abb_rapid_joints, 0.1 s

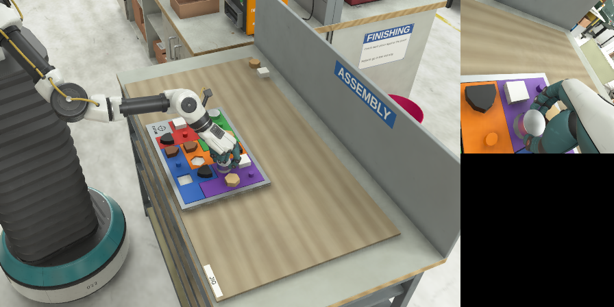R joints 14 48 64 19 -59 49, 420 -685 61, 0 0 -100, 51 -86 0, 35, tips 14 21 124, 24 71 125, 6 71 125, -10 43 56, -22 42 51. Torso joints 449. Base. Camera -165 -1500 1021, 44 59 -68, 80 -60 0
MoveAbsJ [13.5,48.1,64.3,19.1,-58.8,49.3], vmax, fine, tool0;
g_MoveTo 35.0;
Set_thumb [14.3,21.0,124.1];
Set_index [23.8,71.0,125.4];
Set_middle [6.0,71.1,125.1];
Set_ring [-10.4,42.9,55.7];
Set_little [-22.1,42.0,50.6];
Set_torso [449.1];
Set_base [0.0,0.0,0.0];

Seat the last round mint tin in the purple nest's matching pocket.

MoveAbsJ [13.9,47.3,63.1,18.3,-57.9,49.1], vmax, fine, tool0;
g_MoveTo 20.3;
Set_thumb [15.0,34.9,121.1];
Set_index [22.8,64.0,123.9];
Set_middle [6.0,65.1,123.4];
Set_ring [-10.1,42.3,55.9];
Set_little [-21.5,41.5,50.7];
